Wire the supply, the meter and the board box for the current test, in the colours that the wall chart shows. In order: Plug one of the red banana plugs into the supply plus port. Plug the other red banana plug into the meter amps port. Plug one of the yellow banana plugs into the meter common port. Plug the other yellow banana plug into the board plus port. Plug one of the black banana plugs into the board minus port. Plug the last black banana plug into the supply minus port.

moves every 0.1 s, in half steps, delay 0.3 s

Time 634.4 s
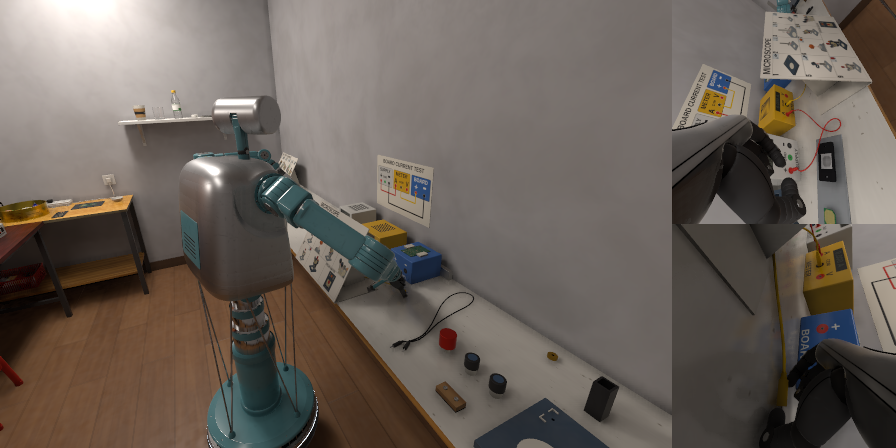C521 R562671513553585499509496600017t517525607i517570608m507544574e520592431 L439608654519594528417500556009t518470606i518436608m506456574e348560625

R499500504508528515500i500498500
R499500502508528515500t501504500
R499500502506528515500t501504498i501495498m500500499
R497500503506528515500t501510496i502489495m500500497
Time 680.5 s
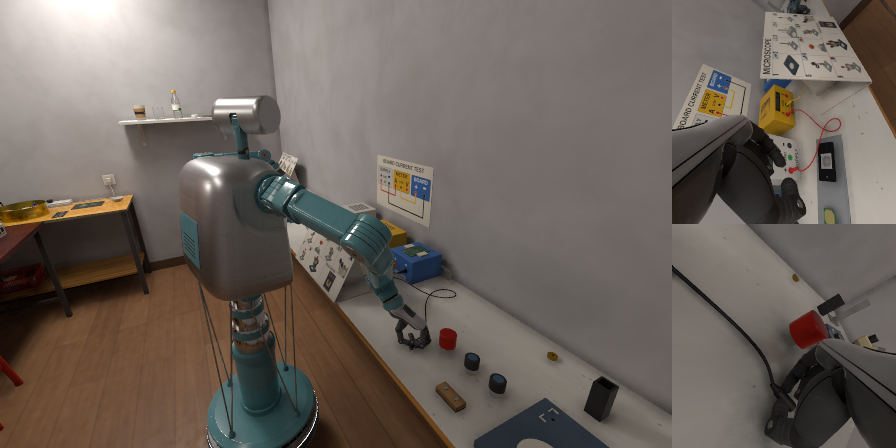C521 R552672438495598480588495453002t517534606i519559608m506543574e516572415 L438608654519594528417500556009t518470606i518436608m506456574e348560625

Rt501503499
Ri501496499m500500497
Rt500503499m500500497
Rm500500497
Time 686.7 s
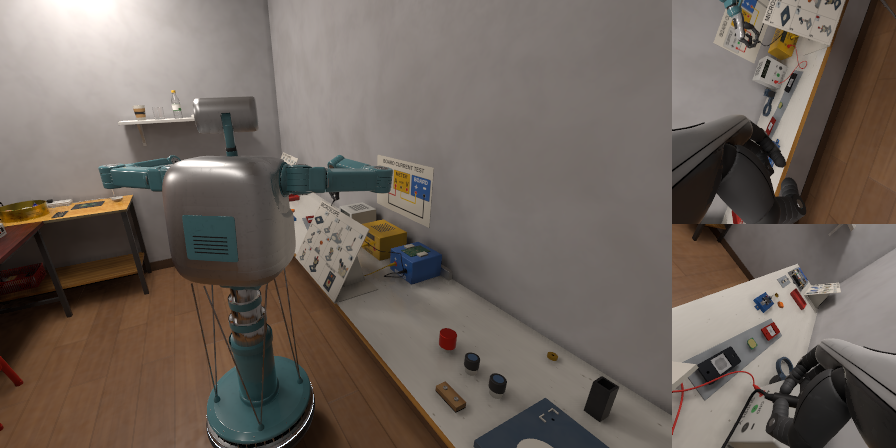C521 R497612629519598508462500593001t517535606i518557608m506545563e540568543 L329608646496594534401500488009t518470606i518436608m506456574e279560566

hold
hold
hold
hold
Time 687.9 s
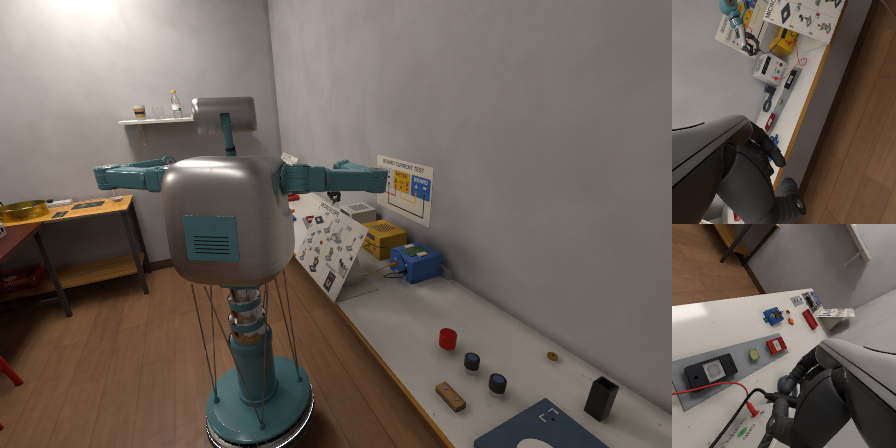C521 R499619642515598513442498582001t517534606i519556608m506545563e537570551 L326608644495594533401500486009t518470606i518436608m506456574e277560562

R504598458502514500500t501508496
R497590451502524500500t500506497i500494496
R495592462502530501500t500503499i500496498
R495594479502530501500
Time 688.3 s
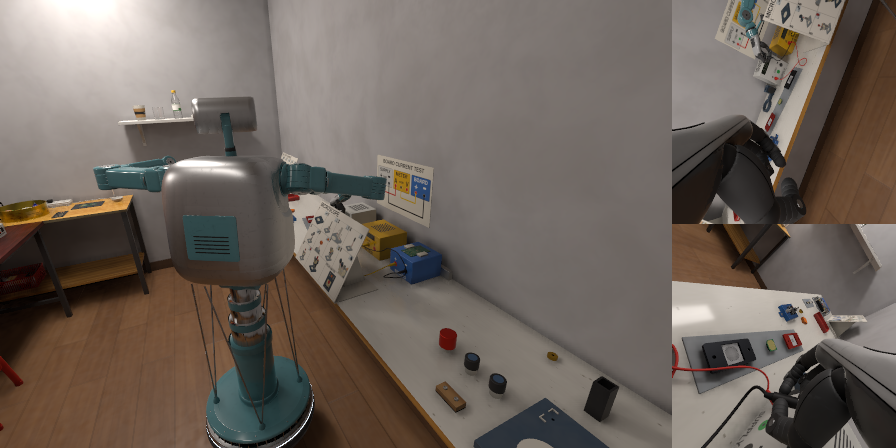C521 R502640641514598515439496579001t517534607i520556608m506545563e536578551 L326608644495594533401500486009t518470606i518436608m506456574e277560562

R496580491500524500500t500504498i501495497e484542500
R499556494500518500500t501505498i501494496e486530503
R500530498t501504498i501495497
Rt500503499i501496498
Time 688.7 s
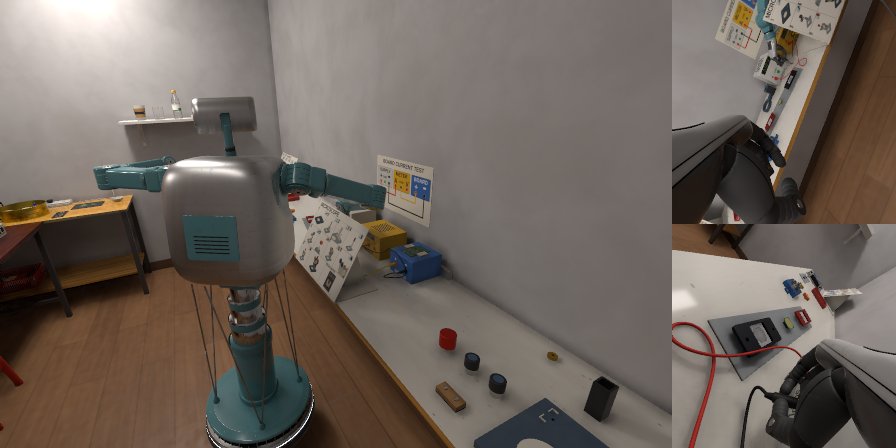C521 R502658634516598514454495589001t517534607i519556608m506545563e535586546 L326608644495594533401500486009t518470606i518436608m506456574e277560562

hold
hold
R502512500t500502499m500500501
R502524501502500500500i500497498m500500502
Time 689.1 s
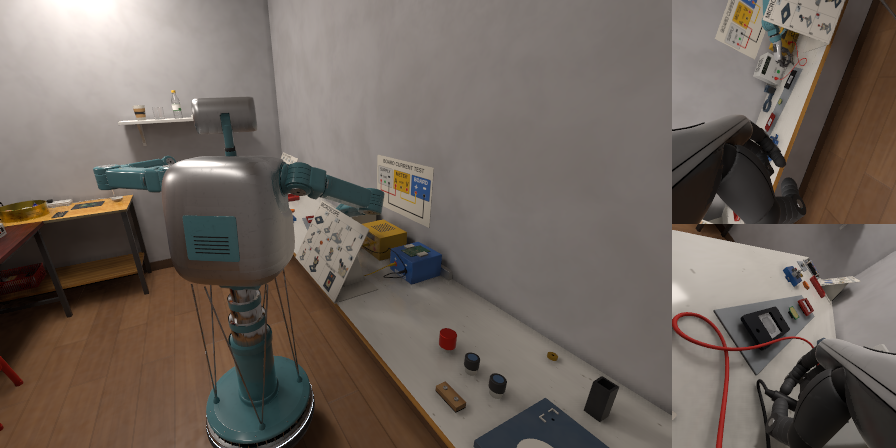C521 R501665633517598512461495592001t518534606i519556608m506545563e533590546 L326608644495594533401500486009t518470606i518436608m506456574e277560562

R505526503t500501500i500498499m500500503
R508520506
R509516504m500499502
R507514504t500503498m500499502
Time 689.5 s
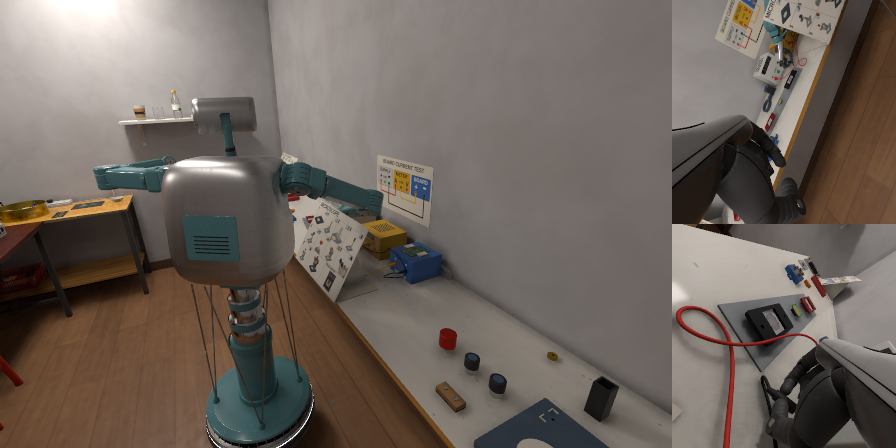C521 R502668634517598513461494592001t517534606i519556608m506544564e533591546 L326608644495594533401500486009t518470606i518436608m506456574e277560562

R505514503
R504514501
R504512499
hold
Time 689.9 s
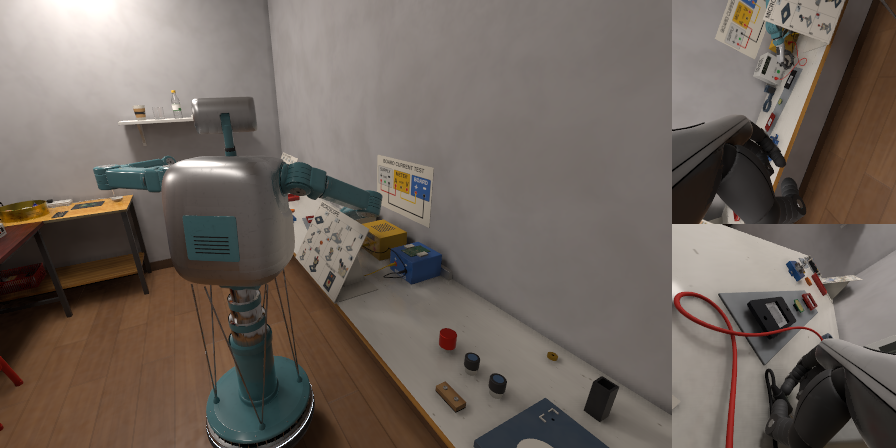C521 R503671635517598513461494592001t517534607i519556608m507543567e532593547 L326608644495594533401500486009t518470606i518436608m506456574e277560562

hold
hold
Rt501503500i501496499
R502504500t501505499i501494498
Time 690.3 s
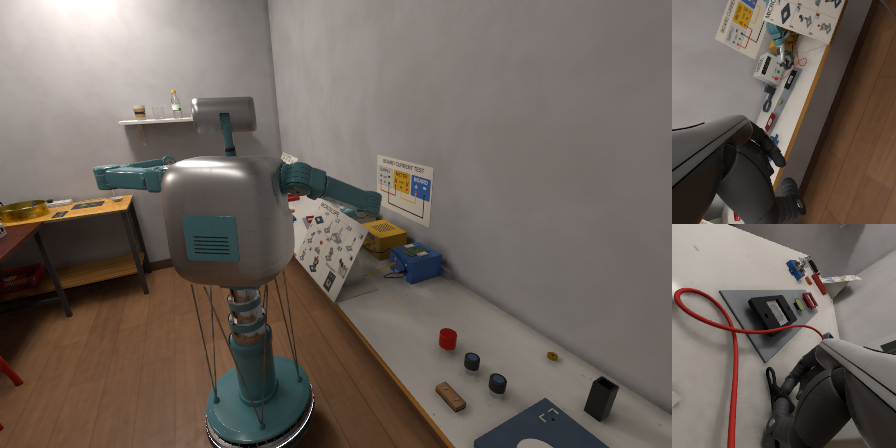C521 R504672635517598514461494592001t517535605i518557608m506543567e531593548 L326608644496594534401500486009t518470606i518436608m506456574e277560562

R502494500t501508497i501492496m500501498
R501480504t501509496i501491495
R500464510502500500500t501508497i502492496m500500497
R498446519t501505498i501495497m500500497
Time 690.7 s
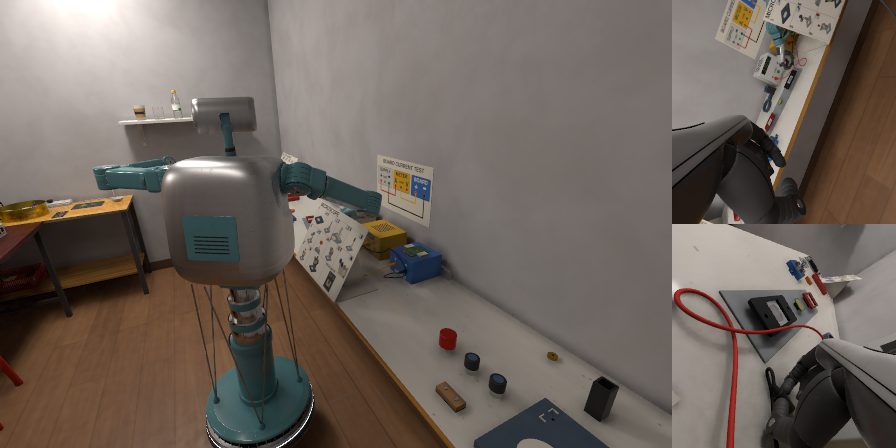C521 R504672635517598513461494592000t517535606i519557608m506543567e531593548 L326608644495594533401500486009t518470606i518436608m506456574e277560562

R493430532500498500500t501504498i501496498m500501498
R490420544496498499500
R483414549493498497500
R482420545493498496500
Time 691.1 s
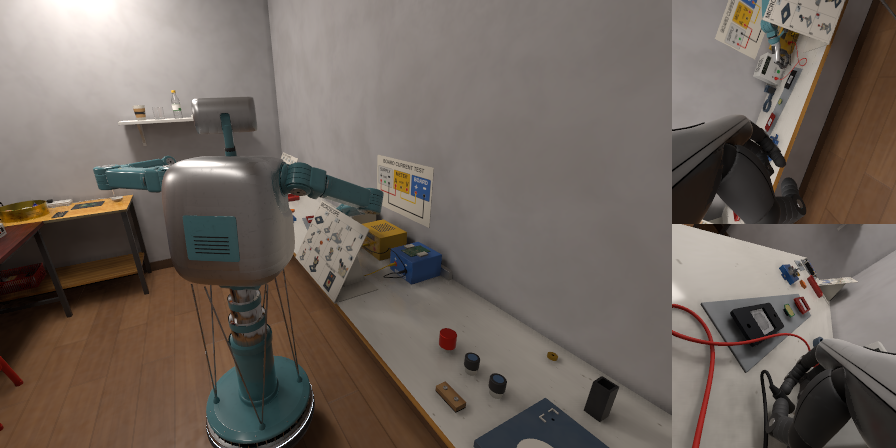C521 R503663637517598514461494592001t517535606i519556608m507544564e533590548 L326608644495594533401500486009t518470606i518436608m506456574e277560562

R484438537493498497500
R491462525496498499500
R496482511
hold
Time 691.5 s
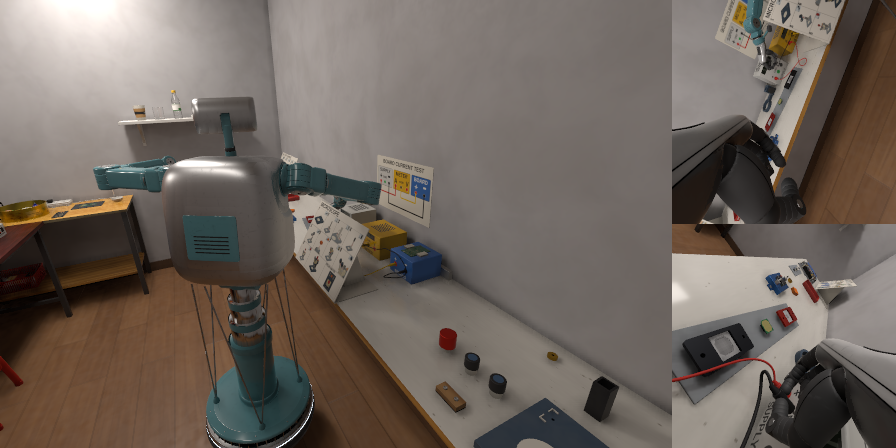C521 R501648646519598511460498591001t518534606i519556608m506545563e532584555 L326608644495594533401500486009t518470606i518436608m506456574e277560562

hold
hold
hold
hold
R514514482
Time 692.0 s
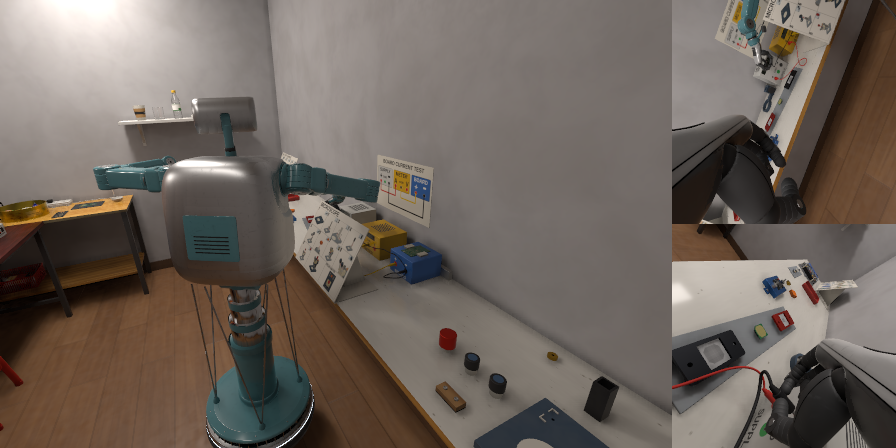C521 R499643649519598509459500591001t518534606i519556608m506545563e530582559 L326608644495594533401500486009t518470606i518436608m506456574e277560562

R529530466
R537554458e516504465
R534572463500502500500
R521572476
R508558492500502500500
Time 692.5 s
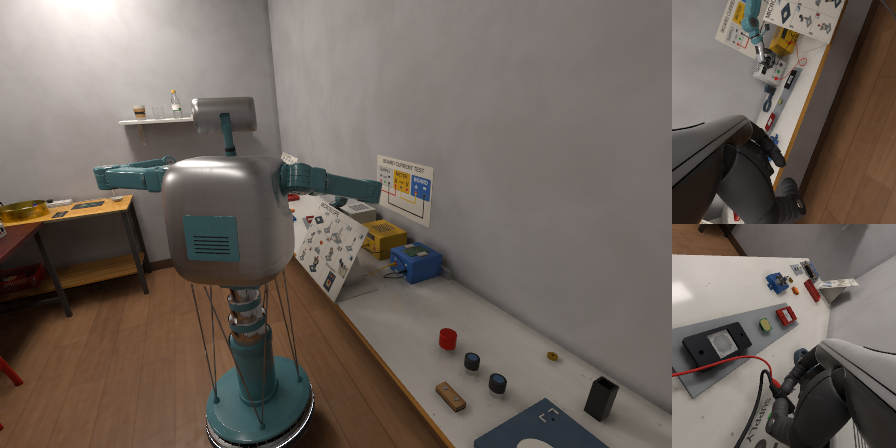C521 R503647645519598509459500591001t518534606i519556608m506545563e532583555 L326608644496594533401500486009t518470606i518436608m506456574e277560562

R502532500
hold
hold
hold
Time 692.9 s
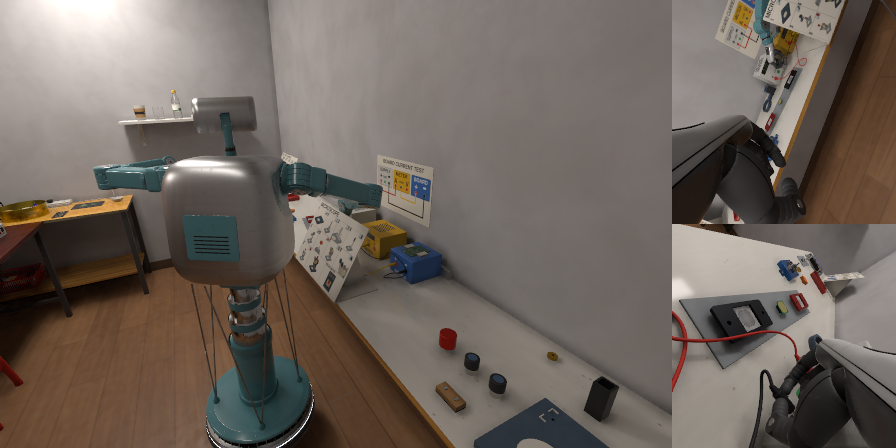C521 R507660640519598509460500592001t518534606i519556608m506545563e532586552 L326608644495594533401500486009t518470606i518436608m506456574e277560562

R500502502
R503502503498498500500
R503502505
R506502507
R506504507
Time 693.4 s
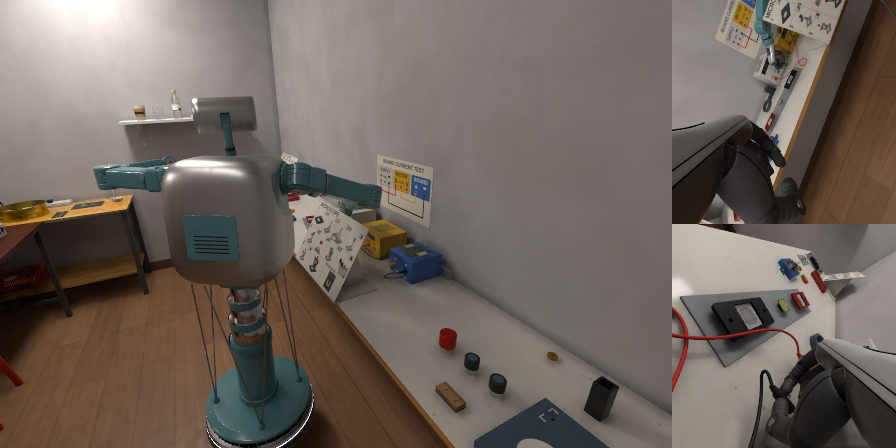C521 R507661641519598508460500592001t518534606i519556608m506545563e532587552 L326608644495594533401500486009t518470606i518436608m506456574e277560562

R505504505
R503502503
R503502503
R505500505
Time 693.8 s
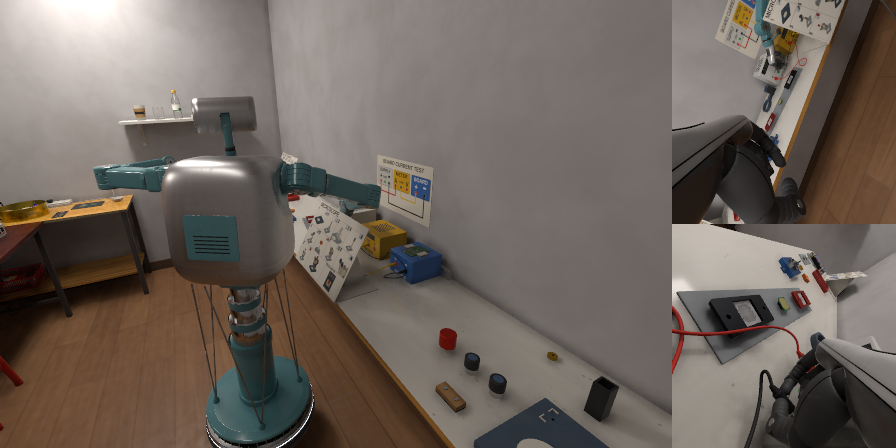C521 R508662642519598508459501591001t518534606i519556608m506545563e531587553 L326608644495594533401500486009t518470606i518436608m506456574e277560562

R507500504
R507498503
Rt500505498i501495497
Rt500506498i501494497
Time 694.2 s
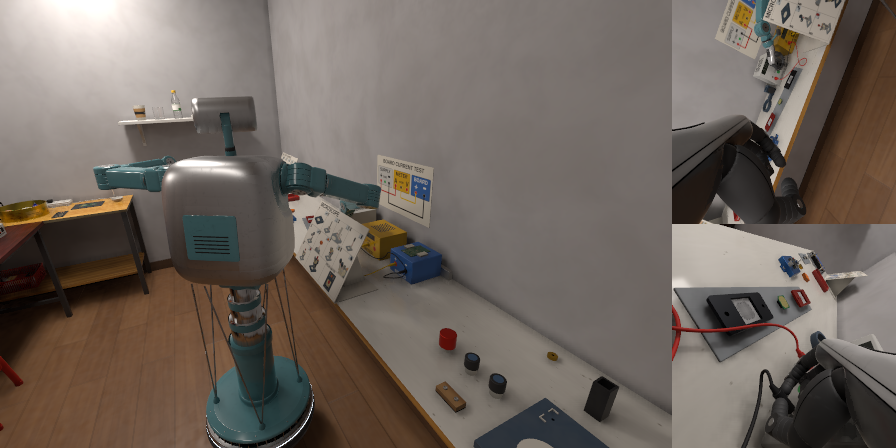C521 R509662643519598508459500591001t518534606i519556608m506545563e531587554 L326608644495594533401500486009t518470606i518436608m506456574e277560562

Rt500507497i501493496
Rt500508496
R504500501503500495500t500509495i502491495m500500499
R506500501507498486500i502491495
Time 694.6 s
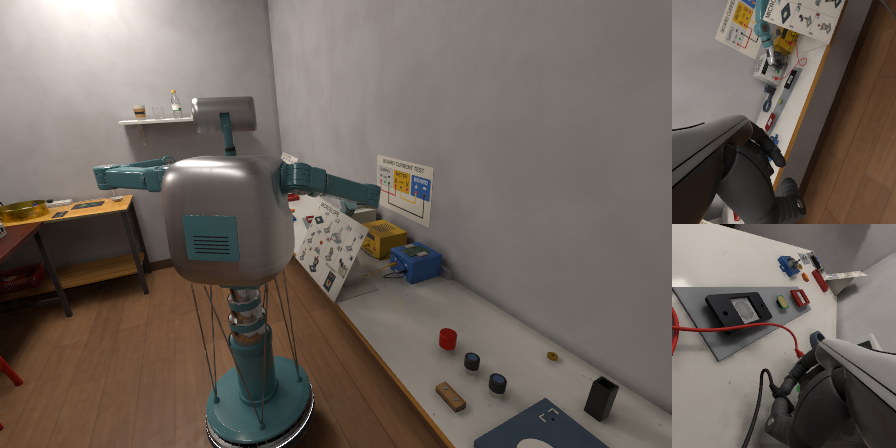C521 R509662643519598508459500591001t518534606i519556608m506545563e531587554 L326608644495594533401500486009t518470606i518436608m506456574e277560562

R506500501509496479500
R504500501511496475500
R507500503510496481500
R507500503504498493500
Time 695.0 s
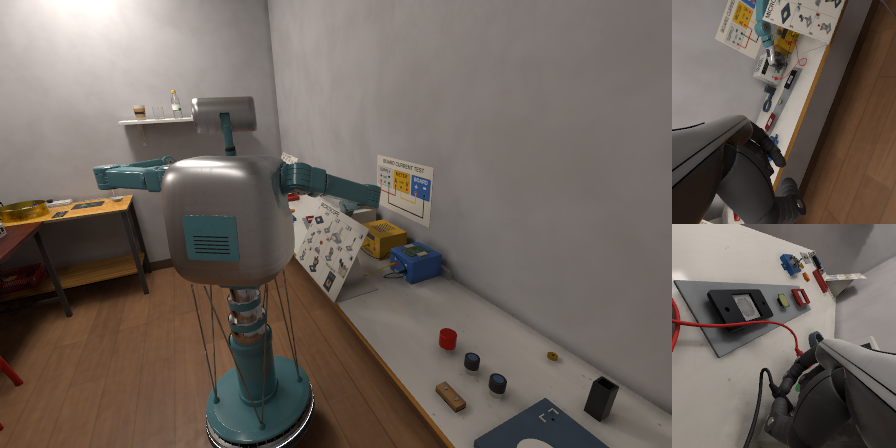C521 R510662643525596511458500591001t519534606i520556608m507545563e531587553 L326608644495594533401500486009t518470606i518436608m506456574e277560562

R509500502500500500500
hold
hold
hold
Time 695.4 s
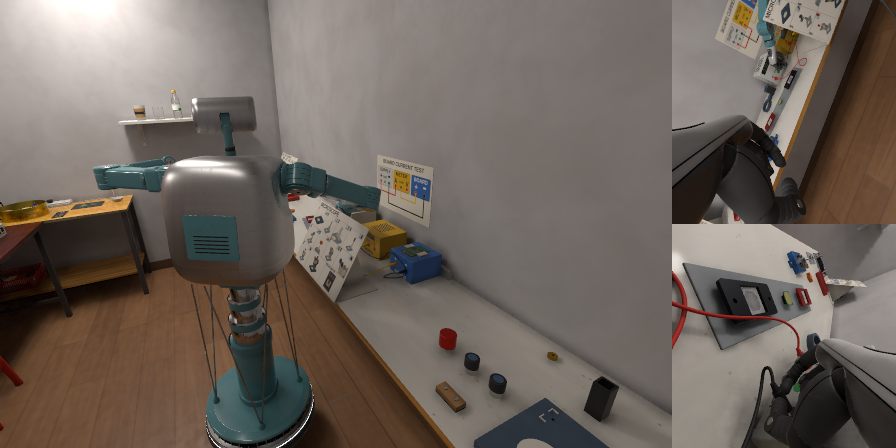C521 R510662643534593516456500590001t519534606i520556608m507545562e531589552 L326608644496594533401500486009t518470606i518436608m506456574e277560562

Rt500511494i501490494m500500501
R504498501t500517490i502485490
R509498502t501519489i502484489
R511498504i501483489
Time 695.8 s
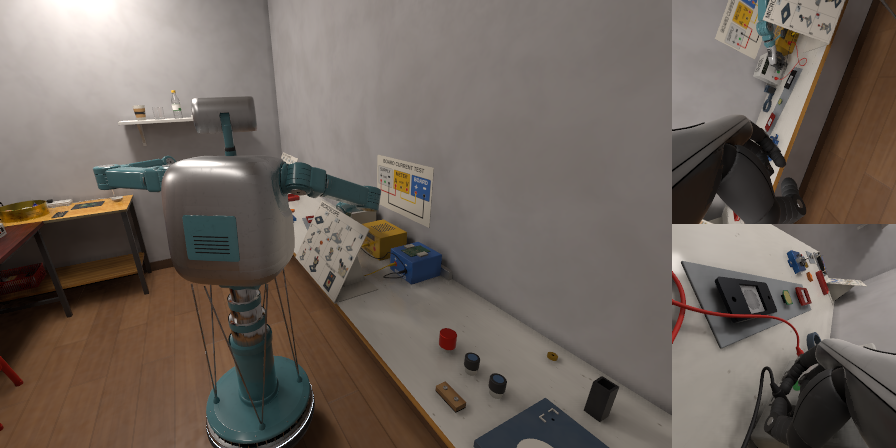C521 R511662643533593516456500590001t519534606i520556608m507545562e531589552 L326608644495594533401500486009t518470606i518436608m506456574e277560562

R517498504500500500500m500500499
R519496504
R519496504t500519488
R519496502
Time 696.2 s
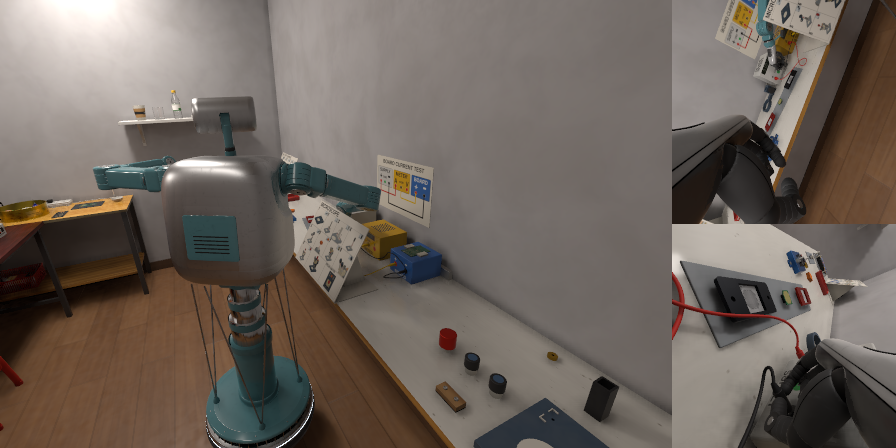C521 R511662643533593516456500590001t519535607i519556608m507545563e531589552 L325608644496594533401500486009t518470606i518436608m506456574e277560562

R519496502
R519496504
R517498504
R518500506
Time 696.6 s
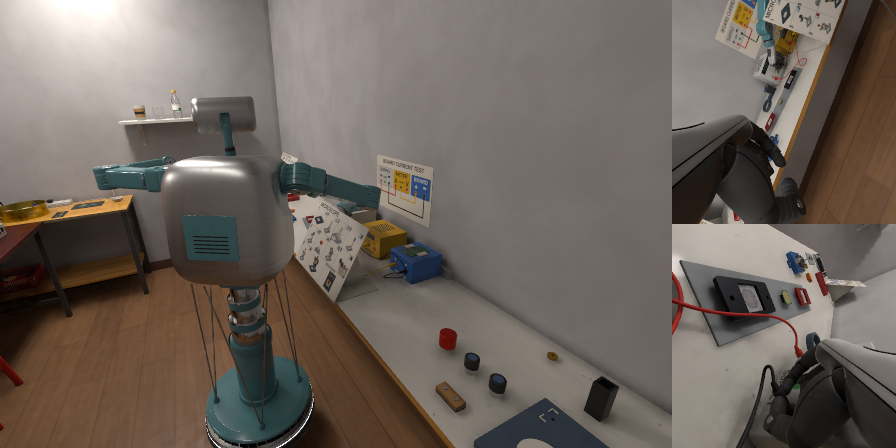C521 R512662643532593516455500589001t520535607i519556608m507545562e531588552 L325608644496594533401500486009t518470606i518436608m506456574e277560562

R518502506
R518500506
R518498506
R520496506
